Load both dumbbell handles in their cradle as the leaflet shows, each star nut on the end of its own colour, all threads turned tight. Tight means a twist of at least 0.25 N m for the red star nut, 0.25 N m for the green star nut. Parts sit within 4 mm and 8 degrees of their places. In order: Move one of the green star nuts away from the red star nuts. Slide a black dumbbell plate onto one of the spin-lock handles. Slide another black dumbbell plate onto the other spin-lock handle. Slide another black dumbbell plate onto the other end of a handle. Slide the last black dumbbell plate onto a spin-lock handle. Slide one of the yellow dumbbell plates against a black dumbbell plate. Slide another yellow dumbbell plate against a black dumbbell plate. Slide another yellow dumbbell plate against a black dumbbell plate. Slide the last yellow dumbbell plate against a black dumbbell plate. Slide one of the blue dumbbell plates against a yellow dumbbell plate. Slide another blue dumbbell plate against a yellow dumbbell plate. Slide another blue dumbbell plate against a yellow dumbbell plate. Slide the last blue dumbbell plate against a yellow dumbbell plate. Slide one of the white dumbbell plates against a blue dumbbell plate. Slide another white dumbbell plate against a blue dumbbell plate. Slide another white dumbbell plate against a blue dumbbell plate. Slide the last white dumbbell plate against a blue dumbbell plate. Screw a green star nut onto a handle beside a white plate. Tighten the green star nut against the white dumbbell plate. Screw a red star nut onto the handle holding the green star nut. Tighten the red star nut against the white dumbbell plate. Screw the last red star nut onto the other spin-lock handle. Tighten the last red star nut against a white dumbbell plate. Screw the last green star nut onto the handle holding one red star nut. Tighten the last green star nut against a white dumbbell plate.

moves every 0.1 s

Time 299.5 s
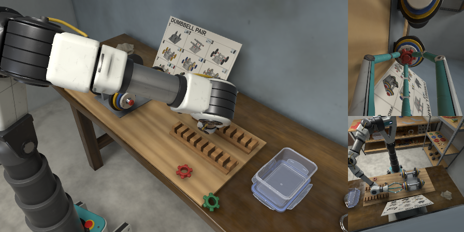C541 R485676500430517569512407535040t500473700i523513700m477513700e519602382

R490498508469508531500e501493513
R495498504456511545500e502489514
R497499501449513551500e503487514
R498499500447513554500
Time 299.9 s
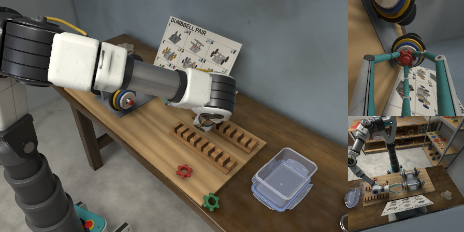C541 R483675502430517569548439563041t500473700i524513700m477514700e520600386

R498499500446514554500
R498499500446514554500
R498498500446514554500i499502500e502487515
R498498500446514555500m499497500
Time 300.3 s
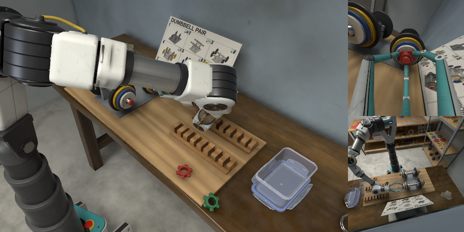C541 R483676502430518569572516568042t500473700i525512700m477515700e521596389

R498498501448513553500i498503499m499497499
R498499500457511544500
R500499499468508532500t500499500i499504499m499498499
R506499493481505519500m498498500
